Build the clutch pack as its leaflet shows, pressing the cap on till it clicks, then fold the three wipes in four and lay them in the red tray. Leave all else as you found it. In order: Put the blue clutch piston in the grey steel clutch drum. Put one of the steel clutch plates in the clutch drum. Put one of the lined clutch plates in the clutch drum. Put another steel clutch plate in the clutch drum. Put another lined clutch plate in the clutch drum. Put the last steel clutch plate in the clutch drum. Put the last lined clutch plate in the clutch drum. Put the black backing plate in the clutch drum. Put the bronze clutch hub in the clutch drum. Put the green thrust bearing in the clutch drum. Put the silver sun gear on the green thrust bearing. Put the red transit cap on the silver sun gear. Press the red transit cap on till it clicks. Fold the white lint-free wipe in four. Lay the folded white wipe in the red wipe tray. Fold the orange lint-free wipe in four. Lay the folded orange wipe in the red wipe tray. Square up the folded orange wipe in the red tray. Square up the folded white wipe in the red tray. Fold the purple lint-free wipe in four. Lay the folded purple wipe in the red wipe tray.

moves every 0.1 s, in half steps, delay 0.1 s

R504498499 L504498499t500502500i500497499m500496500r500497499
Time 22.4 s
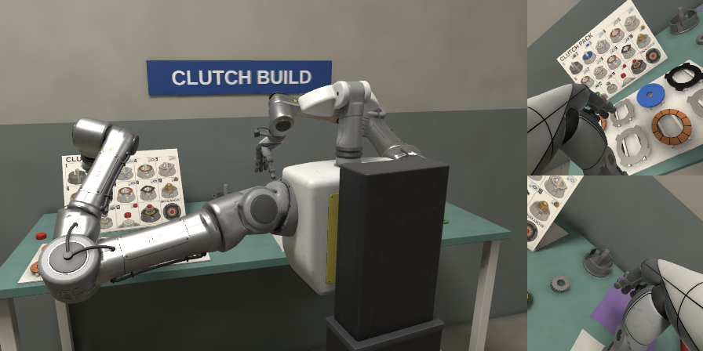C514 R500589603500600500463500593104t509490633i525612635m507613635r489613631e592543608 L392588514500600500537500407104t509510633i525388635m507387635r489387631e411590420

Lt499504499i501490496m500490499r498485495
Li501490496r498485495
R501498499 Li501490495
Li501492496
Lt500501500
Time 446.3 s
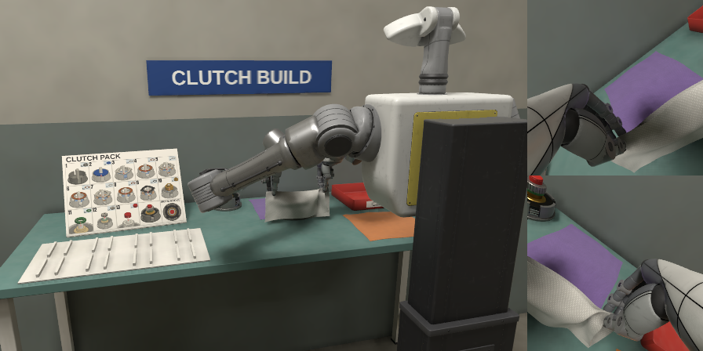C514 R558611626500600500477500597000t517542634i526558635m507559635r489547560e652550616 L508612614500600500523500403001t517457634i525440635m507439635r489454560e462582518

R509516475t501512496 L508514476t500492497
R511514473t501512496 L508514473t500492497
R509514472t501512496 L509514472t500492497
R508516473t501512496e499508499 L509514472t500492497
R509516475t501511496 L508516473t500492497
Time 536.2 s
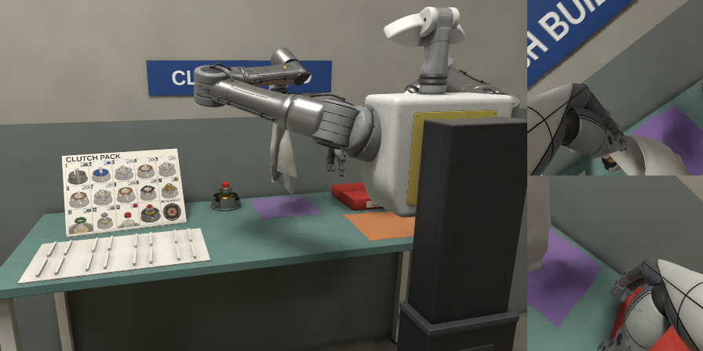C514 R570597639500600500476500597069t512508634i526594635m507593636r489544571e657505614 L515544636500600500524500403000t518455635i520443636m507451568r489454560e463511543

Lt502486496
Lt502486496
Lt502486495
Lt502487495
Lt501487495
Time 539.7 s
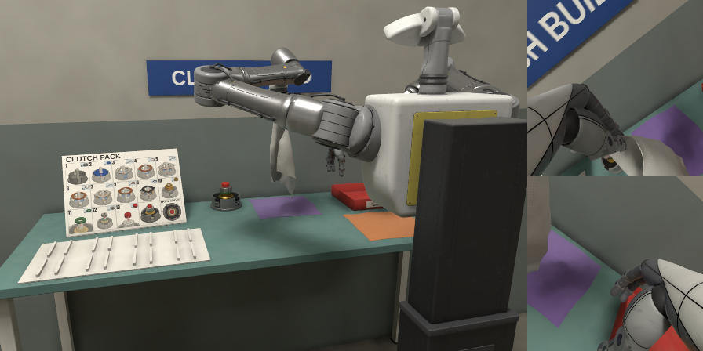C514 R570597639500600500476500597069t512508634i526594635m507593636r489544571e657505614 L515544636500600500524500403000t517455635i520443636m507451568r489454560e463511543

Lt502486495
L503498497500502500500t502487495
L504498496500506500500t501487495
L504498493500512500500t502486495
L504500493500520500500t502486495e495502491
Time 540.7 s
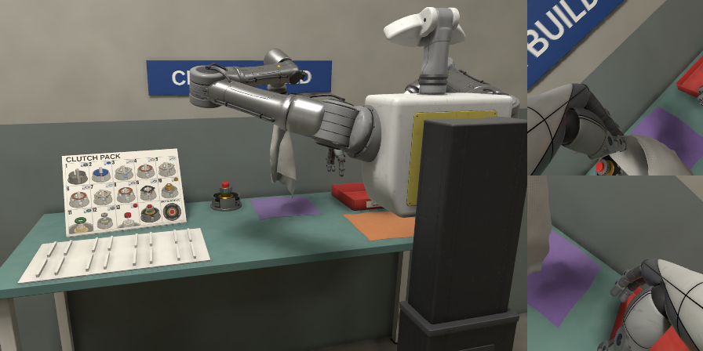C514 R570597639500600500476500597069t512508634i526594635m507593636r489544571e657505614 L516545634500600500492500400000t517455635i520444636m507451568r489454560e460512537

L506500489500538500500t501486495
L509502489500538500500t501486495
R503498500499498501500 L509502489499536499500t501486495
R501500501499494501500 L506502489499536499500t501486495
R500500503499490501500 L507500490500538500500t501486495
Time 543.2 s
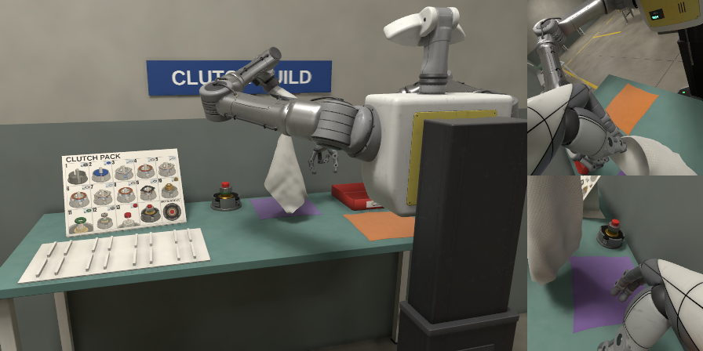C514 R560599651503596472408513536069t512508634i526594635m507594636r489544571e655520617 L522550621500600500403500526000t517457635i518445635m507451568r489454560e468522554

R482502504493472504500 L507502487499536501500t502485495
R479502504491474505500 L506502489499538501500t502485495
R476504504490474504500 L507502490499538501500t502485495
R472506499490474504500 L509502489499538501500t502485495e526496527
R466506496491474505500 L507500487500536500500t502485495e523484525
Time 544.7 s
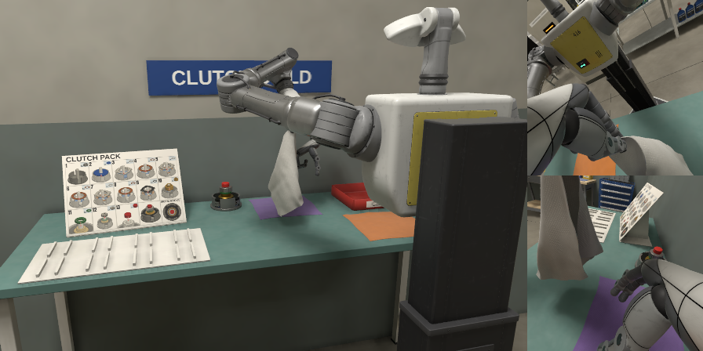C514 R543602652509591459401506490069t512508634i526594635m507594636r489544571e610542606 L525552616500600499444501583000t517457635i518445635m507451568r489454560e478517563

Lt502485495
R510496490 Lt502485495
Lt502485495
Lt502485495
Lt502485495
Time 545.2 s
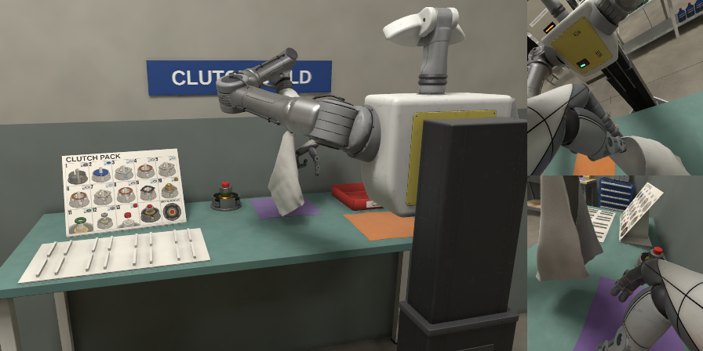C514 R543602652510591459401506491069t512508634i526594635m507594636r489544571e611543606 L524552616500600499444501583000t517457635i518445635m507451568r489454560e478517563

Lt502485495
Lt502485495
Lt502485495
Lt502485495
Lt502485495
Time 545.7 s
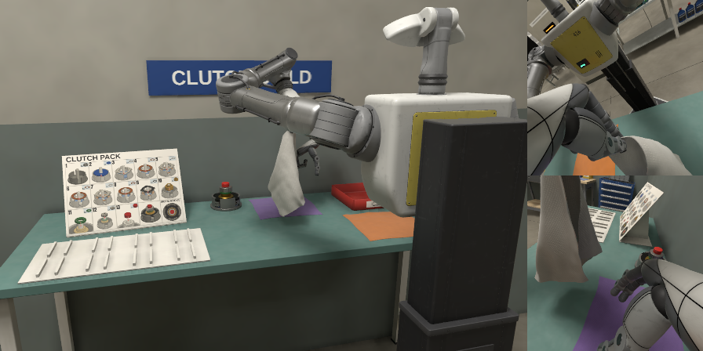C514 R543602652510591459401506490069t512508634i526594635m507594636r489544571e611543606 L524552616500600499444501583000t517457635i518445635m507451568r489454560e478517563

Lt502485495
Lt502485495
Lt502485495
Lt502485495
Lt502485495
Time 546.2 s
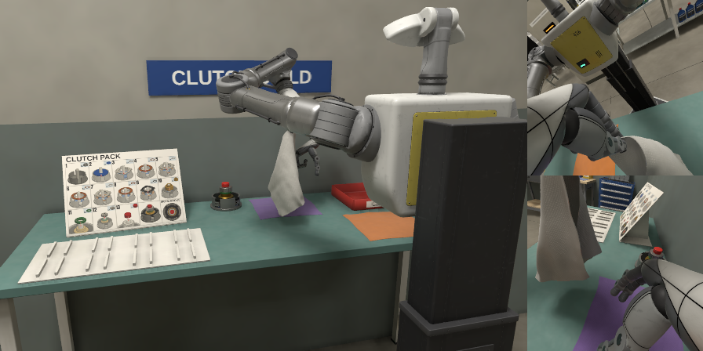C514 R543602652510591459401506490069t512508634i526594635m507594636r489544571e611543606 L524552616500600499444501583000t517457635i518445635m507451568r489454560e478517563

Lt502485495
Lt502485495
Lt502485495
Lt502485495
Lt502485495
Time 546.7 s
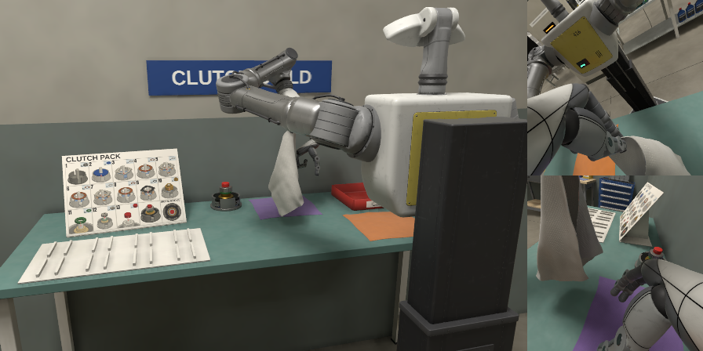C514 R543602652510591459401506490069t512508634i526594635m507594636r489544571e611543606 L524552616500600499444501583000t517457635i518445635m507451568r489454560e478517563

Lt502485495
Lt502485495
Lt502485495
Lt502485495
Lt502485495
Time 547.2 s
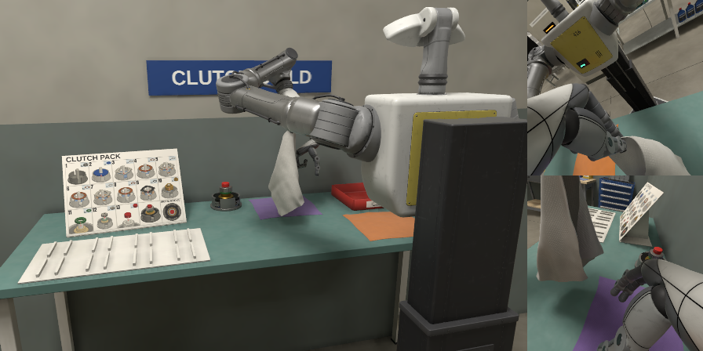C514 R543602652510591459401506490069t512508634i526594635m507594636r489544571e611543606 L524552616500600499444501583000t517457635i518445635m507451568r489454560e478517563

Lt502485495
Lt502485495
Lt502485495
Lt502485495
Lt502485495
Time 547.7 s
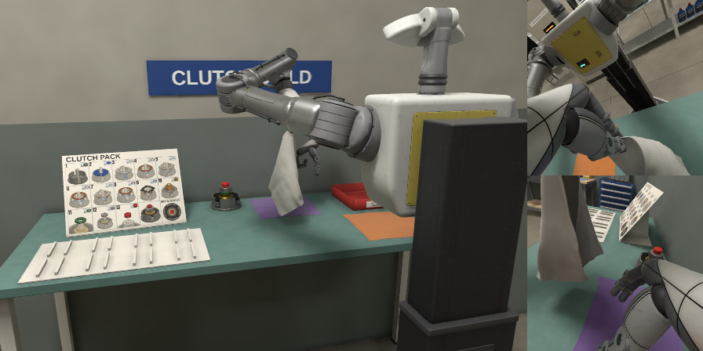C514 R543602652510591459401506490069t512508634i526594635m507594636r489544571e611543606 L524552616500600499444501583000t517457635i518445635m507451568r489454560e478517563

Lt502485495
Lt502485495
Lt502485495
Rt500502500i500498500m500499500 Lt502485495
Rt501505500i500495500m500495500 Lt502485495
R506496486t501508500i500491500m500492500e510508504 L506498497t502485495e510492504
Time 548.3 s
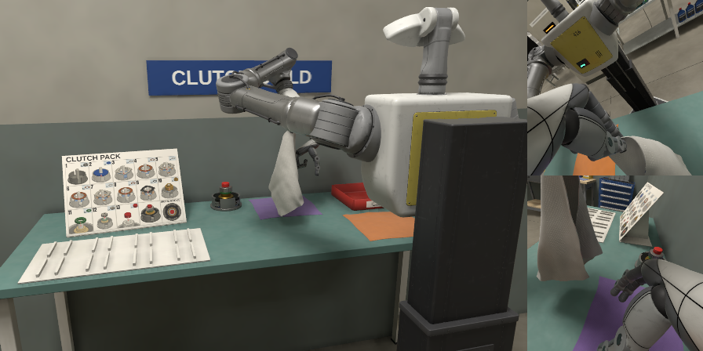C514 R543602652510591459401506490067t512509634i526593635m507593636r489544571e611543606 L524552616500600499444501583000t517457635i518445635m507451568r489454560e478517563

R506496480500498503500t502510500i500490500m500490500e521512513 L509498495t502485495e508486503
R506498478500496503500t500501500i500499500m500499499e525514512 L511498495t502485495e507486502
R505498473497496503500t500505500i499498500m499497499r500500499 L514498492t502485495e506492503
R501498469497494503500t500500501i500498500m500497500r500499500 L516498490t502485495
R501498466497494503500t501504500i500495500 L519498488t502485495
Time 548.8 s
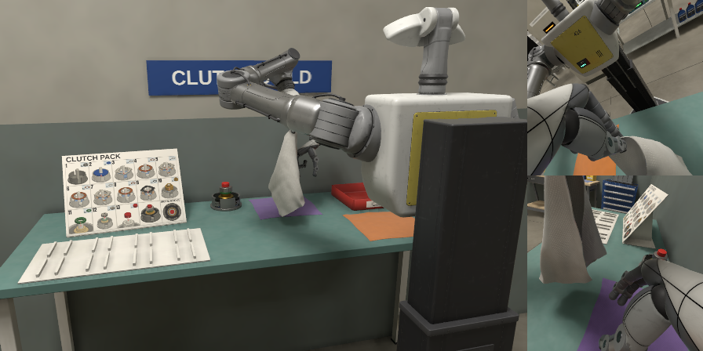C514 R542602649510591459401505488053t513517634i526585635m507586635r489544571e617545609 L526552615500600499444501583000t517457635i518445635m507451568r489454560e478514562

R499500465497494503500t500499500i500499500m500499500 L520500486t502485495
R499498465497492506500t500506499i500498500m500498500r500500499 L524498485t502485495
R497498465497492506500t500501500i500499500m500499500r500501500 L529498484t502485495
R497498467496492504500i500499500 L531498484t502485495
R497500467497492503500t500504500i500497500m500497500r500500499 L529498484t502485495
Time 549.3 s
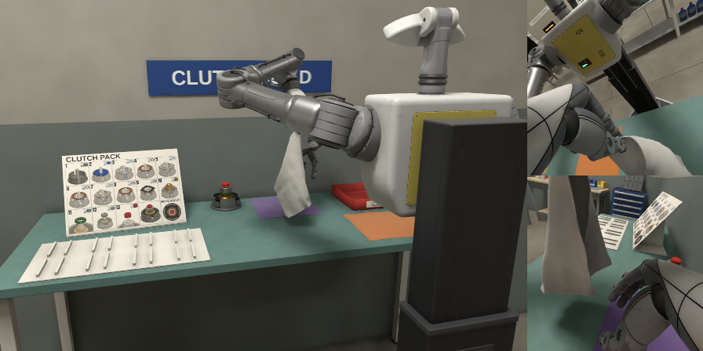C514 R540603640510590457402501480043t514521634i526581635m507581635r489543571e624550611 L532552612500600499444500583000t517457635i518445635m507451568r489454560e478513562

R498500466497494503500t500501500i500500501m500499500r501500500 L527498485t502485495
R498500466497494503500i500499500 L526498486t502485495
R498498469496492504500r500500501 L523498486t502485495
R496498470496492504500 L519498488t502485495
R498500474497494503500 L516500490t502485495
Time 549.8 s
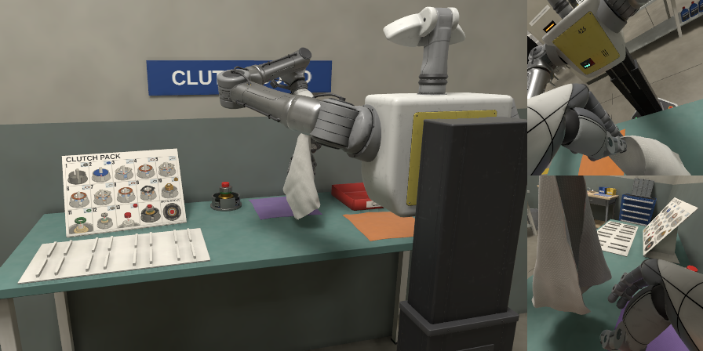C514 R539603633511589456403499474041t514522634i526579635m507580635r490544571e626552611 L538552609500600499444500583000t517457635i518445635m507451568r489454560e478513563

R499500479499496501500 L513500493t502485495
R502498487 L509498495t502485495
R503498492499498501500 L507498496t502485495
Re489492497 Lt502485495
Lt502485495
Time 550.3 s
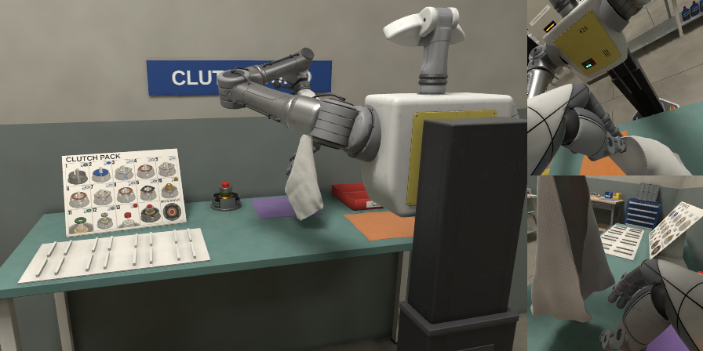C514 R538604629511588454405496470041t514522634i526579635m507580635r489544571e626554611 L540553607500600499444500583000t517457635i518445635m507451568r489454560e479513563

R503496497 Lt502485495
Lt502485495
Lt502485495
Lt502485495
Lt502485495
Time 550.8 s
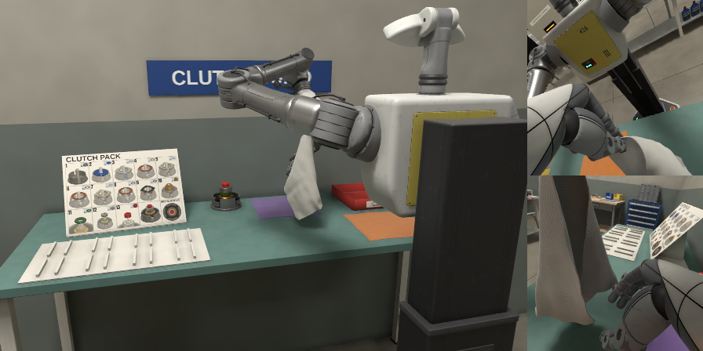C514 R538603629511588454405496470041t514522634i526579635m507580635r489544571e626553611 L540553607500600499444501583000t517457635i518445635m507451568r489454560e478513563

R504496496 Lt502485495
Lt502485495
R504498496 Lt502485495
Lt502485495
Lt502485495
Lt502485495
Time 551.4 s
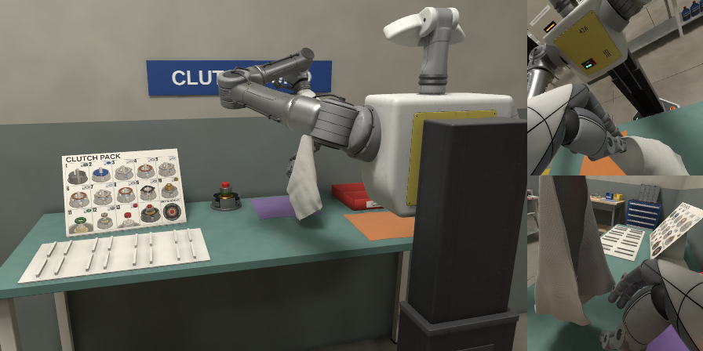C514 R538603629511588454405496470041t514522634i526579635m507580635r489544571e626553611 L540553607500600499444501583000t517457635i518445635m507451568r489454560e478513563

R506498494 Lt502485495
R509500489 Lt502485495
R512502483 Lt502485495
R515504481 Lt502485495
R518506475 Lt502485495
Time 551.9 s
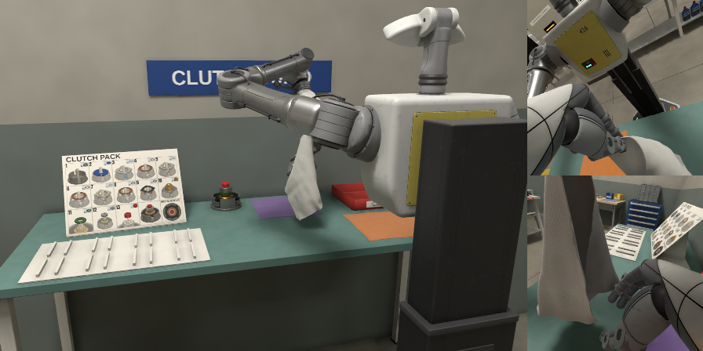C514 R539604627511588454405497470041t514522634i526579635m507580635r489544571e629554611 L540553607500600499444501583000t517457635i518445635m507451568r489454560e478513563

R521508469 Lt502485495
R522508468 Lt502485495
R521506469 Lt502485495
R515506475 Lt502485495
R512504480 Lt502485495
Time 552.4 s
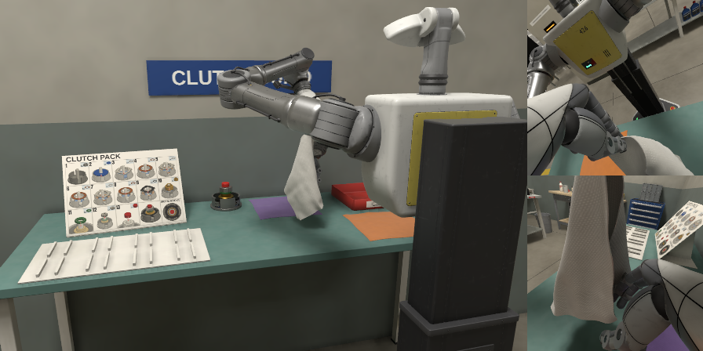C514 R543606620511588455405497470041t514522634i526579635m507580635r489544571e638558613 L540553607500600499444501583000t517457635i518445635m507451568r489454560e478514563

R509502486 L503498497t502485495
R506500492 Lt502485495
Lt502485495
Lt502485495
Lt502485495
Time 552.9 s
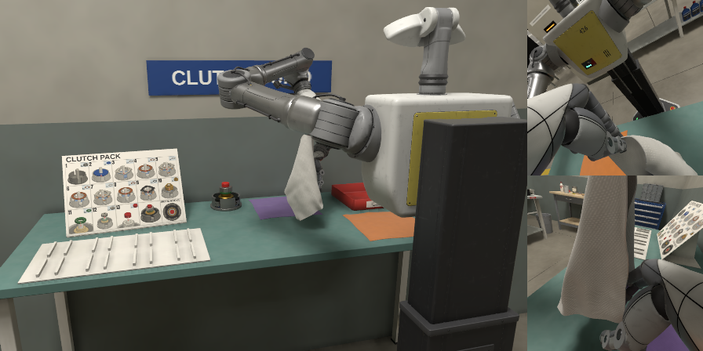C514 R545607617511588454405496470041t514522634i526579635m507580635r489544571e641560613 L540553607500600499444501583000t517457635i518445635m507451568r489454560e478513563

Lt502485495
Lt502485495
Lt502485495
Lt502485495
R501498499 Lt502485495
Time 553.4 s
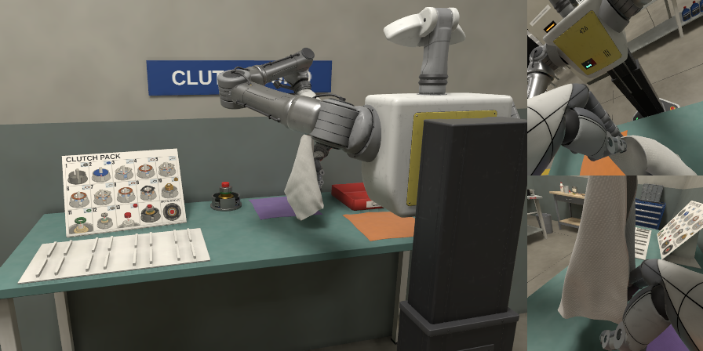C514 R545607618511588454405496470041t514522634i526579635m507580635r489544571e641560613 L540553607500600499444501583000t517457635i518445635m507451568r489454560e479513563

Lt502485495
Lt502485495
Lt502485495
Lt502485495
Lt502485495
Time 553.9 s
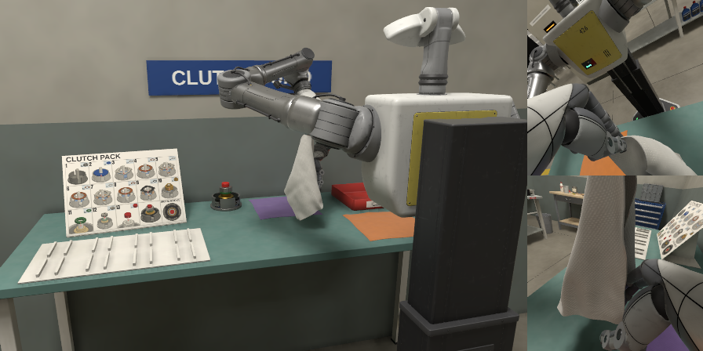C514 R545607618511588454405496470041t514522634i526579635m507580635r489544571e641560613 L540553607500600499444501583000t517457635i518445635m507451568r489454560e479513563

Lt502485495
Lt502485495
Lt502485495
Lt502485495
Lt502485495
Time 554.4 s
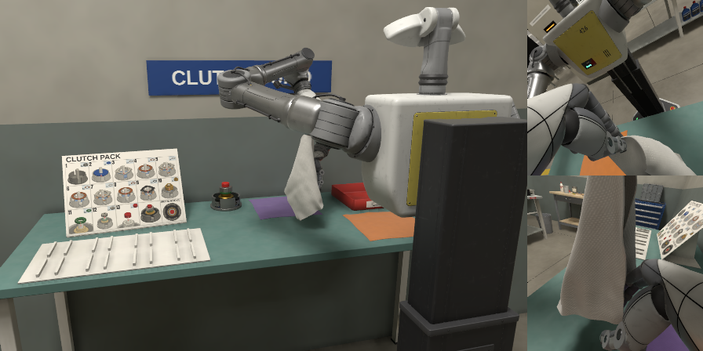C514 R545607618511588454405496470041t514522634i526579635m507580635r489544571e641560613 L540553607500600499444501583000t517457635i518445635m507451568r489454560e479513563

Lt502485495
Lt502485495
Lt502485495
Lt502485495
Lt502485495
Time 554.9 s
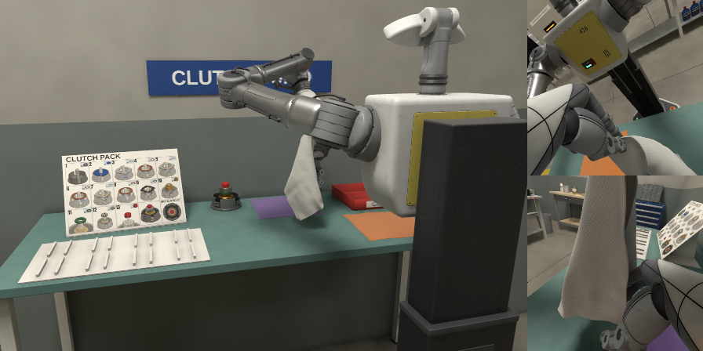C514 R545607618511588454405496470041t514522634i526579635m507580635r489544571e641560613 L540553607500600499444501583000t517457635i518445635m507451568r489454560e479513563

Rt500501500i500499500m500499500 Lt502485495
Rt501505500i500496500m500495500 Lt502485495
Ri500495500 Lt502485495
Rt501505500i500495500m500495500 Lt502485495
Rt501504500i500495500m500495500 Lt502485495
Rt501504500i500495500m500495500 Lt502485495
Rt501504500i500495500m500495500 Lt502485495
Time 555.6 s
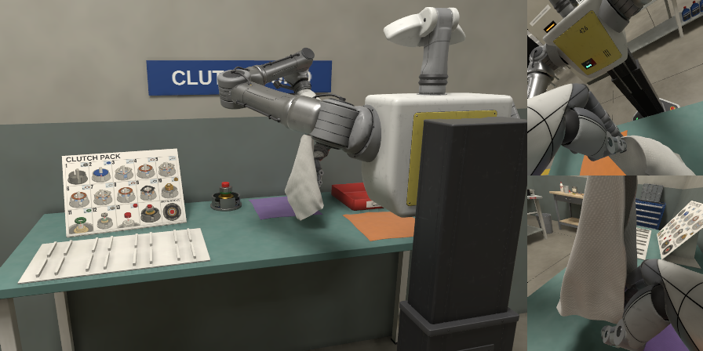C514 R545607618511588454405496470027t515529634i526572635m507572635r489544571e641560613 L540553607500600499444501583000t517457635i518445635m507451568r489454560e479513563

Rt501504500i500495500m500495500 Lt502485495
Rt501504500i500495500m500495500 Lt502485495
Rt501504500i500495500m500495500 Lt502485495
Rt501504500i500495500m500495500 Lt502485495
Rt501504500i500495500m500495500 Lt502485495
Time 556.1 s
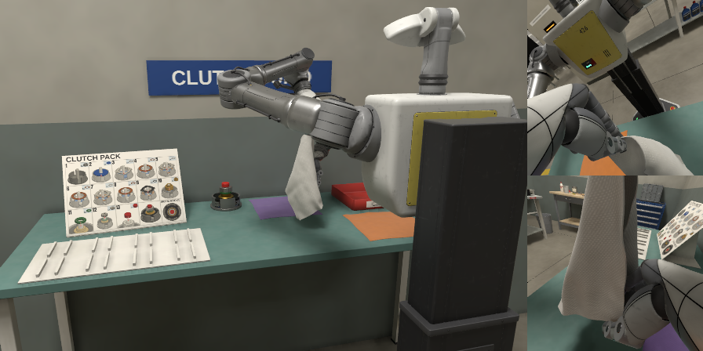C514 R545607618511588454405496470013t516535634i526564635m507564635r489544571e641560613 L540553607500600499444501583000t517457635i518445635m507451568r489454560e479513563

Rt501504500i500495500m500495500 Lt502485495
Rt501504500i500495500m500495500 Lt502485495
Rt501504500i500495500m500495500 Lt502485495
Rt501504500i500494500m500494500 Lt502485495
Rt501504500i500494499m500494500 Lt502485495
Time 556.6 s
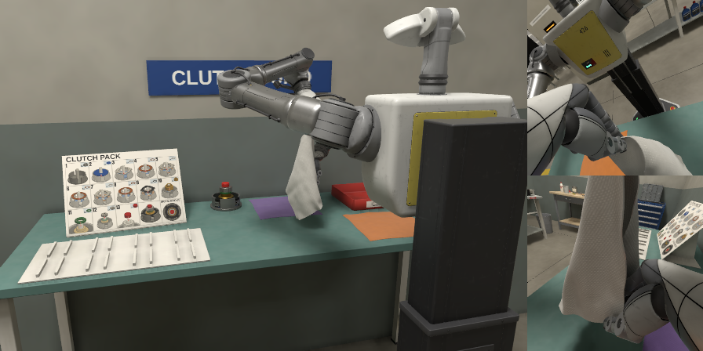C514 R545607618511588454405496470000t517540635i526556636m507556636r489544571e641560613 L540553607500600499444501583000t517457635i518445635m507451568r489454560e479513563

Rt501505500m500494499 Lt502485495
Rt501505499i499497499m499497498 Lt502485495
Rt501510497i498495498m499494496r500500498 Lt502485495
Rt502515495i497493497m499491495r500500497 Lt502485495
Rt502515495i498492497r500500497 Lt502485495
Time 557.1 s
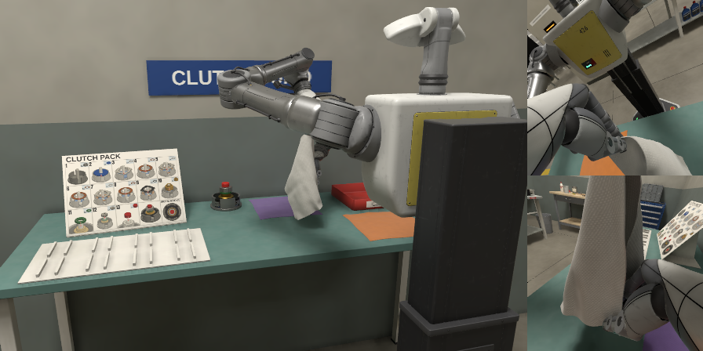C514 R545607618511588454405496470000t517539635i526554635m507556637r489544570e641560613 L540553607500600499444501583000t517457635i518445635m507451568r489454560e479513563

Rt502515496r500500497 Lt502485495
Rt502515496r500500497 Lt502485495
Rt502515496r500500497 Lt502485495
Rt502515495i497494498r500501497 Lt502485495
Rt502515495r500501497 Lt502485495
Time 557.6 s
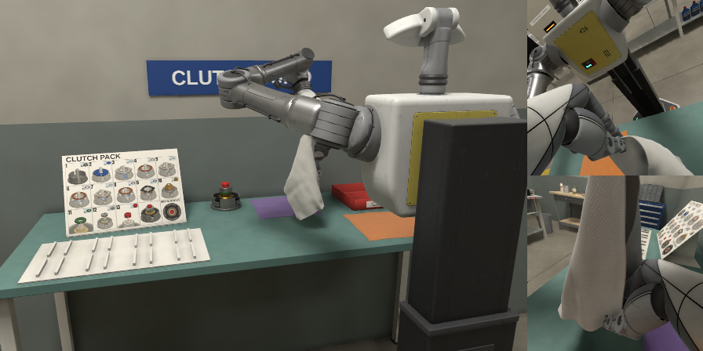C514 R545607618511588454405496470000t517540636i527553635m508556637r489544565e641560613 L540553607500600499444501583000t517457635i518445635m507451568r489454560e479513563

Rt502515495r500501497 Lt502485495
Rt502516495r500501497 Lt502485495
Rt502516495 Lt502485495
Rt502516495r500501498 Lt502485495
Rt502516495r500501499 Lt502485495
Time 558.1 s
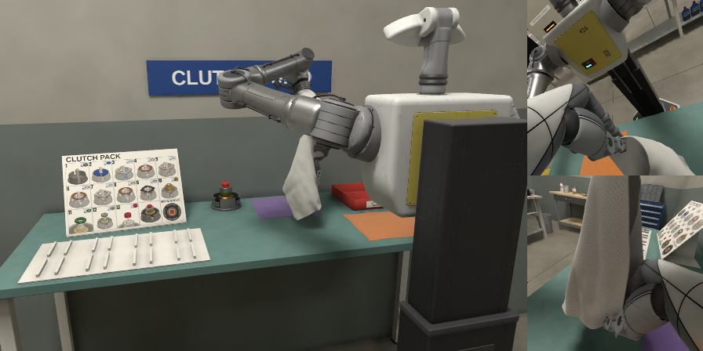C514 R545607618511588454405496470000t517539636i525553635m508555637r489545561e641560613 L540553607500600499444501583000t517457635i518445635m507451568r489454560e479513563

Rt502516495 Lt502485495
Rt502516495 Lt502485495
Rt502516495 Lt502485495
Rt502516495 Lt502485495
Rt502516495 Lt502485495
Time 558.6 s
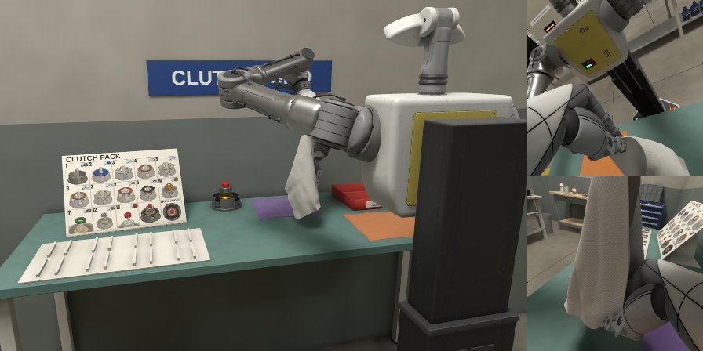C514 R545607618511588454405496470000t517539636i525553635m508555637r489546560e641560613 L540553607500600499444501583000t517457635i518445635m507451568r489454560e479513563

Rt502516495 Lt502485495
Rt502516495 Lt502485495
Rt502516495 Lt502485495
Rt502516495 Lt502485495
Rt502516495 Lt502485495
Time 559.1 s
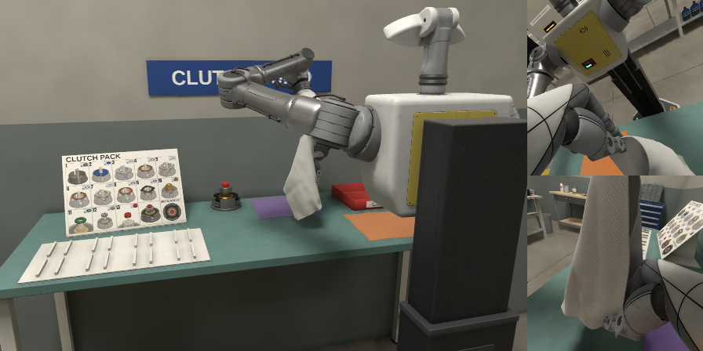C514 R545607618511588454405496470000t517539636i525553635m508555637r489546560e641560613 L540553607500600499444501583000t517457635i518445635m507451568r489454560e479513563

Rt502516495 Lt502485495
Rt502516495 Lt502485495
Rt502516495 Lt502485495
Rt502516495 Lt502485495
Rt502516495 Lt502485495
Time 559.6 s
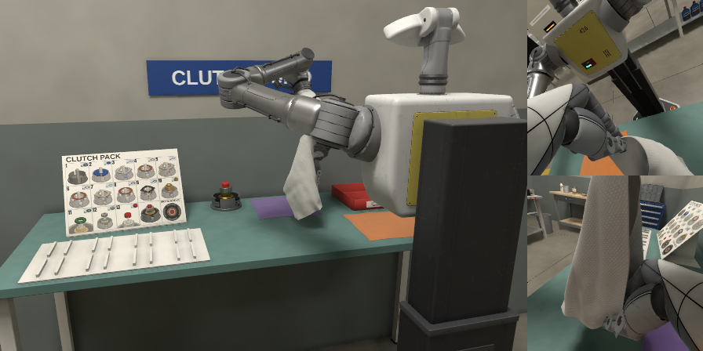C514 R545607618511588454405496470000t517539636i525553635m508555637r489546560e641560613 L540553607500600499444501583000t517457635i518445635m507451568r489454560e479513563

Rt502516495 Lt502485495
Rt502516495 Lt502485495
Rt502516495 Lt502485495
Rt502516495 Lt502485495
Rt502516495 Lt502485495
R504498499501502499500t502516495 L501498499t502485495
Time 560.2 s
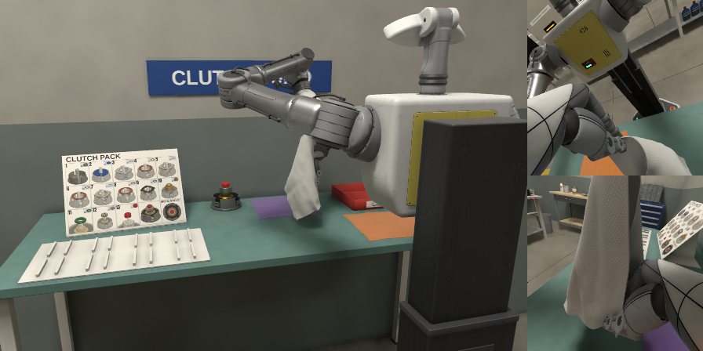C514 R545607618511588454405496470000t517539636i525553635m508555637r489546560e641560613 L540553607500600499444501583000t517457635i518445635m507451568r489454560e479513563

R504496499501504499500t502516495 L499498499t502485495
R506494500503508500500t502516495 L496496498t502485495
R507492502504512499500t502516495 L493496498t502485495e503498503
R510490502506516497500t502516495 L490496498t502485495e501498501
R511488503506520497500t502516495e527486508 L486498500t502485495e499498496
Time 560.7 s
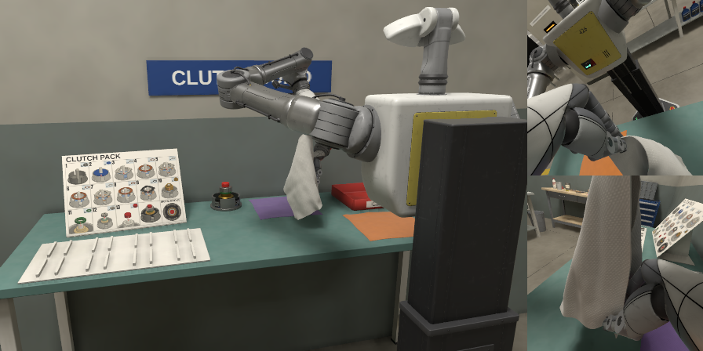C514 R545606618509589456403499477000t517539636i525553635m508555637r489546560e646559614 L538552608500600499444501583000t517457635i518445635m507451568r489454560e478513562

R513488505506522497500t502516495e532484508 L483498500t502485495e497502497
R513486505507524496500t502516495 L480498500t502485495
R513484505507526496500t502516495 L479500501t502485495
R514484506507526496500t502516495 L477500499501502501500t502485495
R515484507507526496500t502516495 L477500499t502485495
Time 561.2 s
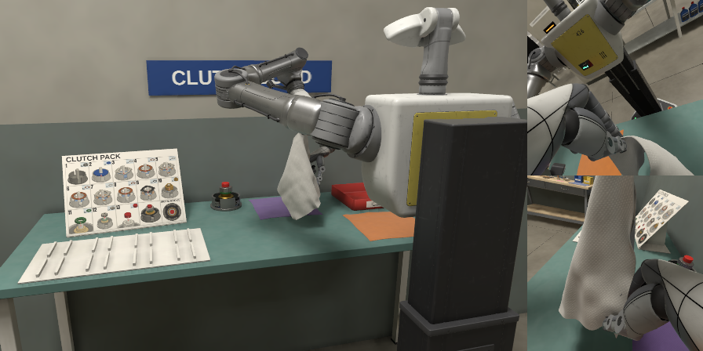C514 R547604620504591459400503496000t517539635i525553635m508555637r489546560e654555616 L533552608500600499444501583000t517457635i518445635m507451568r489454560e476513561

R514484506507524496500t502516495 L477500499t502485495
R515480505507524496500t502516495 L476502501t502485495
R515480505507526496500t502516495 L476504501t502485495
R515480505507526496500t502516495 L476506501t502485495
R515478505507524496500t502516495 L476506501t502485495
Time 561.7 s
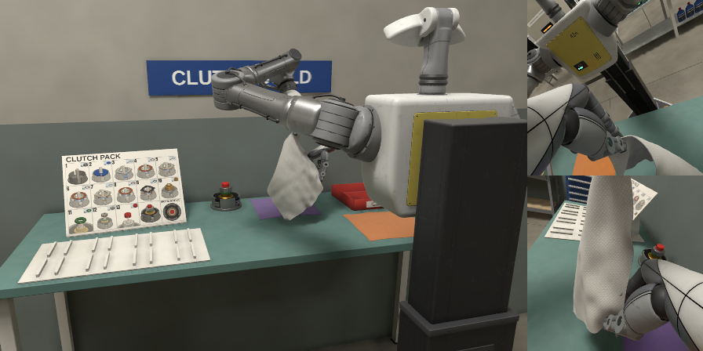C514 R551599623499594465402507520000t517539635i525553635m508555637r489546560e663549616 L526553609500600500445500583000t517457635i518445635m507451568r489454560e474514558

R514476506507524496500t502516495 L476506501t502485495
R513476505509526495500t502516495m498491496 L477508499t502485495
R514476503509526495500t502516495e510478502 L479510501t502485495
R514474503507524496500t502516495e510478502 L477510502t502485495e500502500
R514474503507524496500t502516495 L477510502t502485495e501496501
